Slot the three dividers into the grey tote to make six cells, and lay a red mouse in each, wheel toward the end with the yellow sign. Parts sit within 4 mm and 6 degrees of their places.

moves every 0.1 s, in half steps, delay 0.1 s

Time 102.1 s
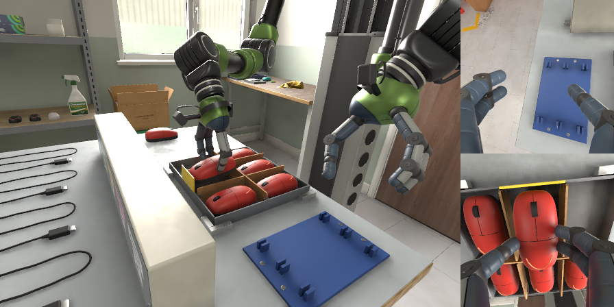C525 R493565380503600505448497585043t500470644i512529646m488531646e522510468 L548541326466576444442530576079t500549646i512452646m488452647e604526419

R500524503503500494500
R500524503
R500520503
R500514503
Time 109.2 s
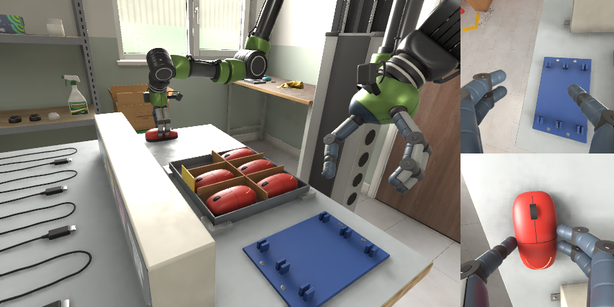C525 R440576460502600498549497413050t500466646i512533647m488533647e519520495 L548541326466576444442530576079t500549646i512452646m488452647e604526419

Ri500499500m500499500
Rt500513497i500492498m500491498
Rt500525492i500483495m500483495
R501500501t500533487i500476492m500476492
R501490501499500501500t500531488i500477493m500476493
R501478501497500506500i500476493m500475493
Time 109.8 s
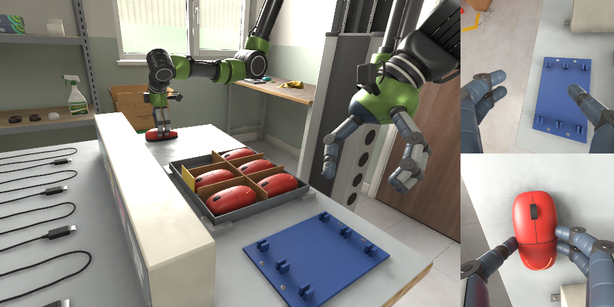C525 R440576460501600498549498413045t500468645i512529646m488531646e519520495 L548541326466576444442530576079t500549646i512452646m488452647e604526419

R503454503492500515500
R507432502485502528500t500530489m500475492
R513422496473512539500
R520422487460522542500
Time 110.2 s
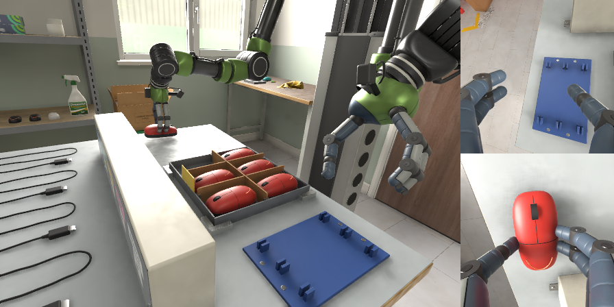C525 R440572460497600496550498413044t500469644i512530646m488531646e523521497 L548541326466576444442530576079t500549646i512452646m488452647e604526419

R529436473448536538500
R537452460435548530500
R543464452430558522500
R546472446426564514500
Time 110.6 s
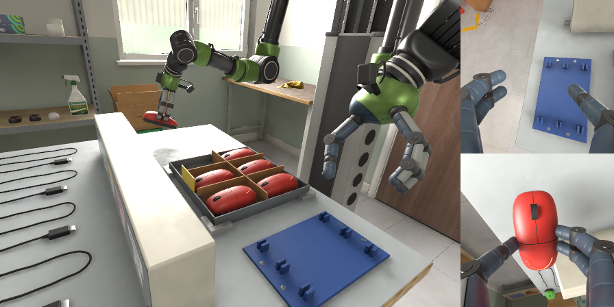C525 R443560456472592474537485408044t500469644i512530646m488531646e534524505 L548541326466576444442530576079t500549646i512452646m488452647e604526419

R547474445428568507500
R547478445428570502500
R547480445431572496500
R546482444431574490500
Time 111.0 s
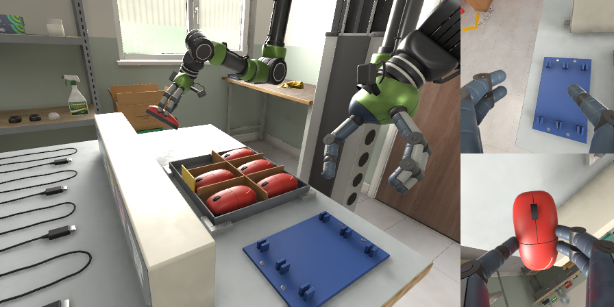C525 R450556447453575454506451413044t500469644i512530646m488531646e542526510 L548541326466576444442530576079t500549646i512452646m488452647e604526419

R546484444434576485500
R546486441438576481500
R546488441441578475500
R546490441446580471500
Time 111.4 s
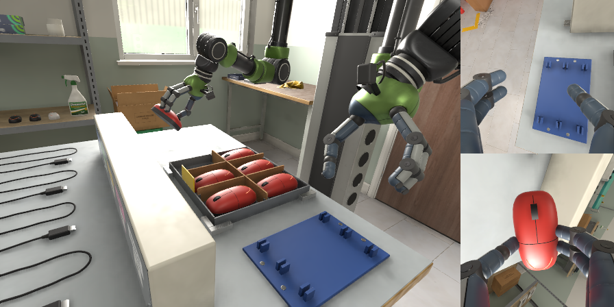C525 R457553437437561452472425441044t500469644i512530646m488531646e546526513 L548541326466576444442530576079t500549646i512452646m488452647e604526419

R545492439449580466500
R545494439452580460500
R545496439456580456500
R542496439461580452500
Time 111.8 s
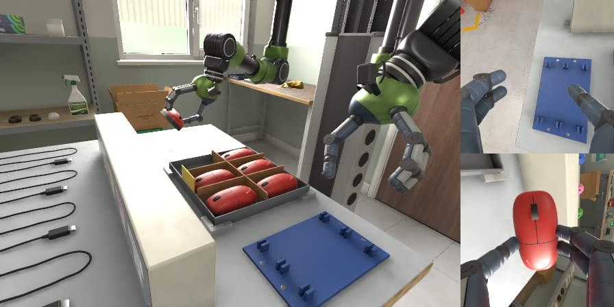C525 R462552429429560463445420477044t500469644i512530646m488531646e544526510 L548541326466576444442530576079t500549646i512452646m488452647e604526419

R542500439465578448500
R542502439469578444500
R542504439474576440500
R539504439480576437500
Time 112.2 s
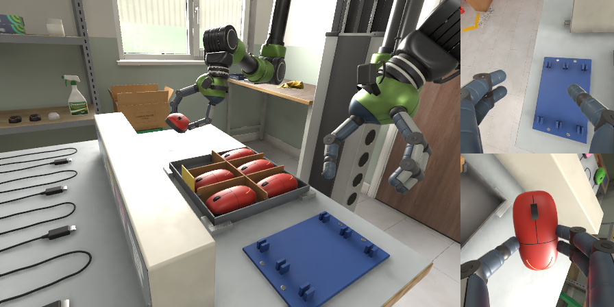C525 R470552418435573481425440526044t500469644i512530646m488531646e539525502 L548541326466576444442530576079t500549646i512452646m488452647e604526419

R538506440484574433500
R538508440488572432500
R536512442491568429500
R534514446495564430500
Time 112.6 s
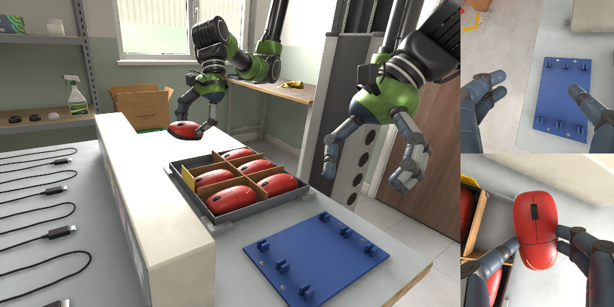C525 R476554409459591495427470562044t500469644i512530646m488531646e532522491 L548541326466576444442530576079t500549646i512452646m488452647e604526419

R529524454498552439500
R522532465499540452500
R513536479500526470500
R509532492
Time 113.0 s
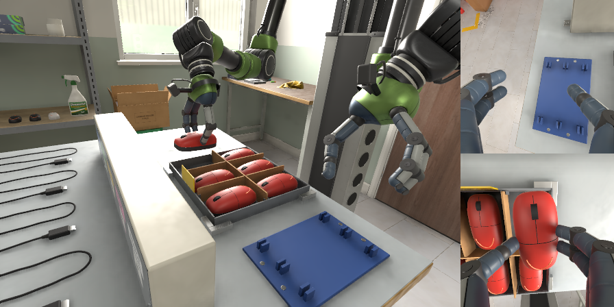C525 R482558401491600502443494582044t500469644i512530646m488531646e525518483 L548541326466576444442530576079t500549646i512452646m488452647e604526419

R504520499
R501510501
hold
hold
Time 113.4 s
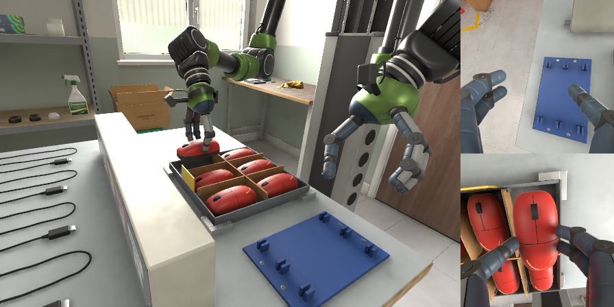C525 R483562399498600502448497586044t500469644i512530646m488531646e525517483 L548541326466576444442530576079t500549646i512452646m488452647e604526419

Rt500529490i500475492m500474492
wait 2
R500502503497500497500
R500508503494500497500
R498520504489500494500
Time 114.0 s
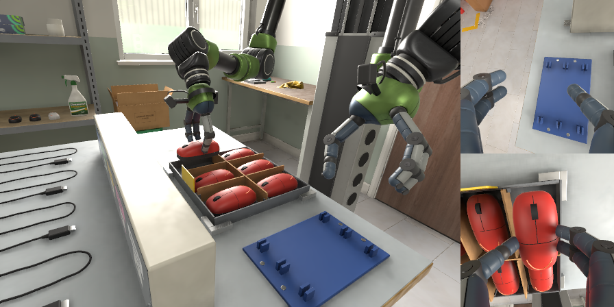C525 R483562399498600502448497585044t500469644i512530646m488531646e525517483 L548541326466576444442530576079t500549646i512452646m488452647e604526419

R497528506486500491500
R497534506486500491500
R497534506486500491500
R498532504
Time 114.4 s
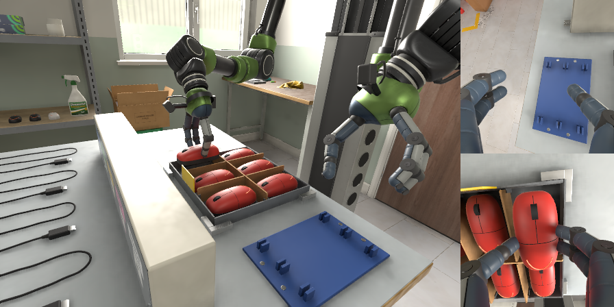C525 R482566399502600496448505585044t500469644i512530646m488531646e524518485 L548541326466576444442530576079t500549646i512452646m488452647e604526419

R497528503
R500526503
R501522501
R501518501
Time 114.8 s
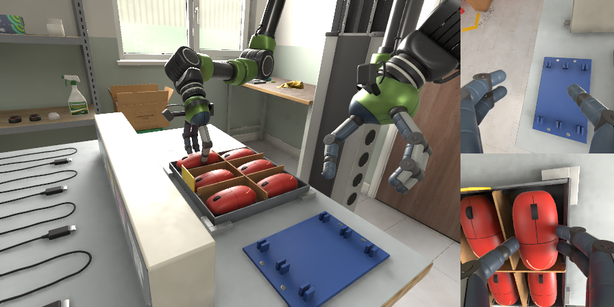C525 R482571400505600492448509585044t500469644i512530646m488531646e524519486 L548541326466576444442530576079t500549646i512452646m488452647e604526419

R501512501
hold
hold
hold
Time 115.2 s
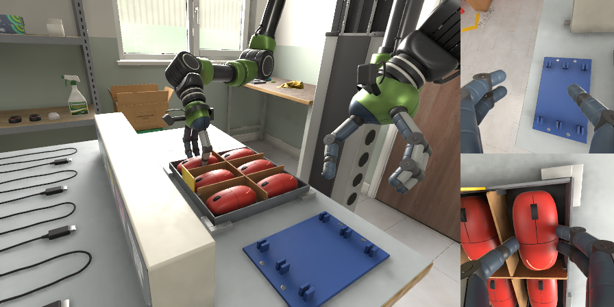C525 R482574400505600492448509585044t500469644i512530646m488531646e525519486 L548541326466576444442530576079t500549646i512452646m488452647e604526419

hold
Rt500515497i500487497m500486497
R501496501t500499500i500499500m500499500
R501494501t500499500i500501500m500501500
R501492501t500498500i500503500m500503500
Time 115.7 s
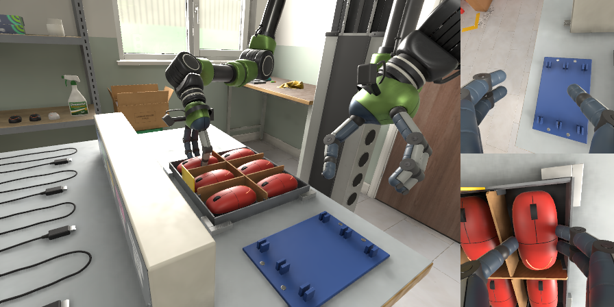C525 R482574400505600492448509585047t500467645i512530647m488531647e525519486 L548541326466576444442530576079t500549646i512452646m488452647e604526419

R500492503i500503500m500503500
R500490503t500499500i500503500
R500482503t500498500i500503500
R501472501499500501500
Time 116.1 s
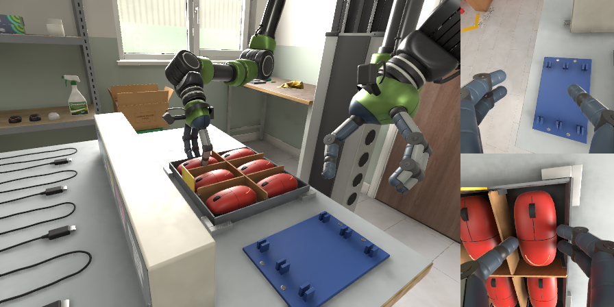C525 R482573400505600492448509585051t500466645i512533646m488534647e525519486 L548541326466576444442530576079t500549646i512452646m488452647e604526419

R503454503494500503500t500498501
R507440507488500508500t500495501i500504500m500504500
R515432516474500519500t500488500i500512500m500512500
R526434525456502530500t500480500i500520500m500520500
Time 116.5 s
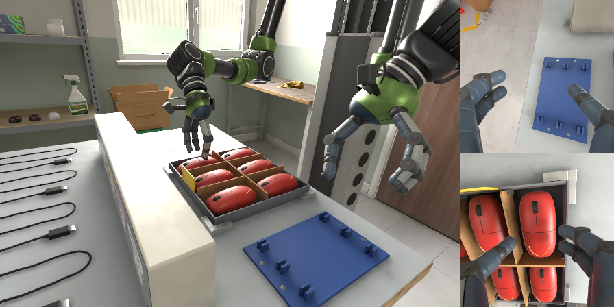C525 R482566400502599488448511585057t500462646i512536646m488536647e525519488 L548541326466576444442530576079t500549646i512452646m488452647e604526419

R538436535442502540500t500481500i500520500m500520500
R549434544435504544500t500487500
R559428554436504543500
R569420562445504535500
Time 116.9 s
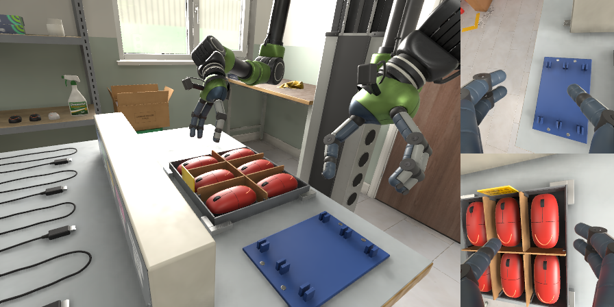C525 R486557403486592465446523581096t500443646i512556647m488556647e538525504 L548541326466576444442530576079t500549646i512452646m488452647e604526419

R575414566464502520500
R580412568481500506500
R580416568492498497500
R577424565497498494500
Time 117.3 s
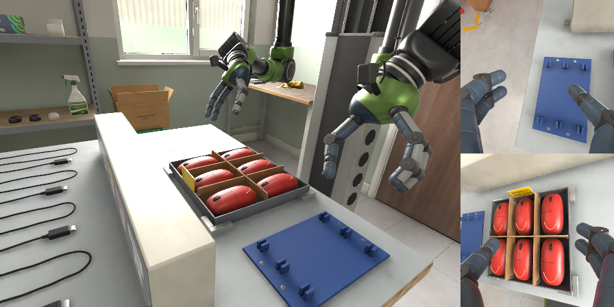C525 R499542413473579444443533575100t500441646i512558647m488558647e554525523 L548541326466576444442530576079t500549646i512452646m488452647e604526419

R566440556497498494500
R551456543496498498500
R532474528
hold
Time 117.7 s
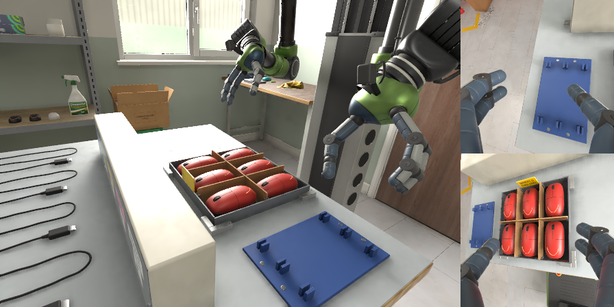C525 R508533422475578443443536574100t500441646i512558647m488558647e560524532 L548541326466576444442530576079t500549646i512452646m488452647e604526419

hold
hold
hold
hold
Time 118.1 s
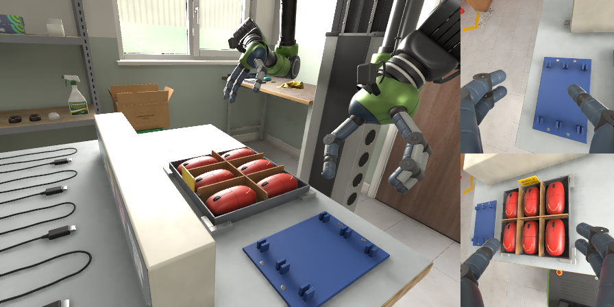C525 R510532423475578442443537573100t500441646i512558647m488558647e562523534 L548541326466576444442530576079t500549646i512452646m488452647e604526419

hold
hold
hold
hold
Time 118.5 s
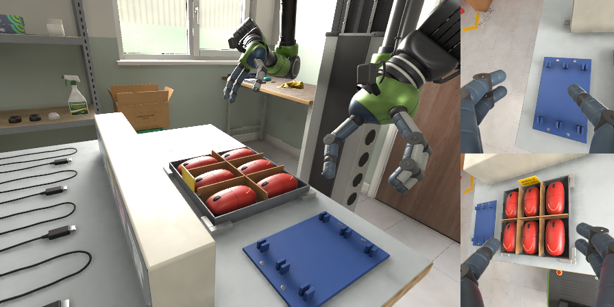C525 R510532423475578442443537573100t500441646i512558647m488558647e562523534 L548541326466576444442530576079t500549646i512452646m488452647e604526419

hold
hold
hold
hold
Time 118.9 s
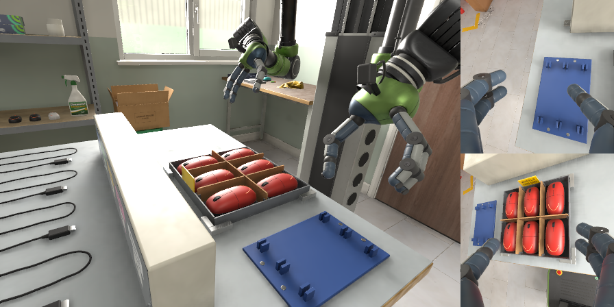C525 R510532423475578442443537573100t500441646i512558647m488558647e562523534 L548541326466576444442530576079t500549646i512452646m488452647e604526419

done
